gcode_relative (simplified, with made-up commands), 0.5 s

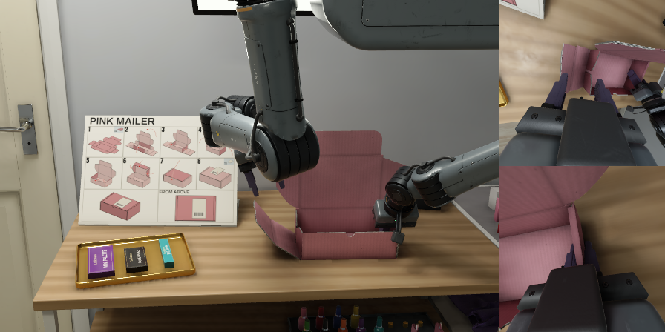R 450 -111 23, 56 -2 -83, -3 -100 0, 14. L 444 186 162, 25 -30 -92, -3 -95 30, 53. Base. Camera -871 299 655, 95 -5 -32, -5 -100 0

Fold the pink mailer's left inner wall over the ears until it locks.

T1 G91 G1 X0.0 Y0.0 Z0.0 A0.0 B0.0 C0.0 S11.2
T2 G91 G1 X1.9 Y75.8 Z-54.3 A2.5 B1.6 C0.0 S23.6
